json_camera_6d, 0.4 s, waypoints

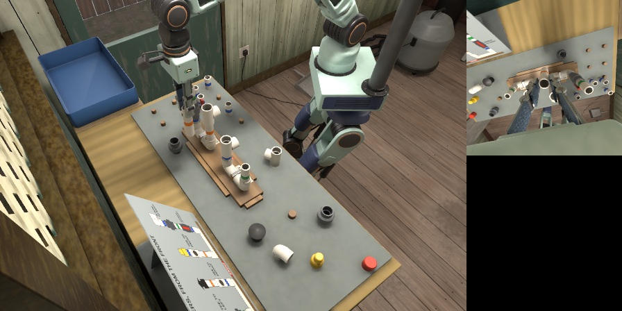R -132 -136 915, 0 62 79, -57 -65 51, 25. Base. Camera 926, -1 -61 -79
{"arm": {"position": [-0.132, -0.136, 0.915], "rotation": [-0.824, 0.448, -0.347, -0.567, -0.648, 0.509], "gripper": 0.025}, "base": [0.000, 0.000, 0.000]}

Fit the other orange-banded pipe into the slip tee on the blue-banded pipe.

{"arm": {"position": [-0.043, -0.136, 0.876], "rotation": [-0.824, 0.451, -0.342, -0.566, -0.645, 0.513], "gripper": 0.000}, "base": [0.000, 0.000, 0.000]}
